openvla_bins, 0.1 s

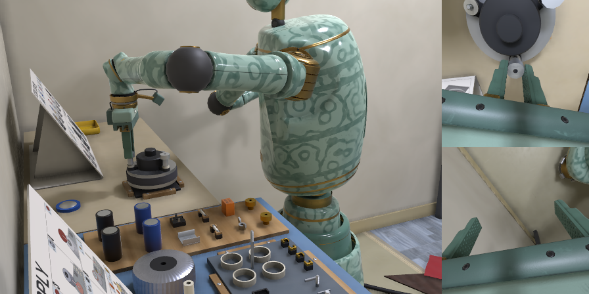R 250 -76 1981, 5 94 33, 0 33 -94, 110. L -236 12 1229, 3 95 32, 3 32 -95, 23. Base. Camera 1328, -3 -95 -32

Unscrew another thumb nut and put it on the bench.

128 128 128 128 128 128 255 128 128 128 127 87 114 0 128 128 128
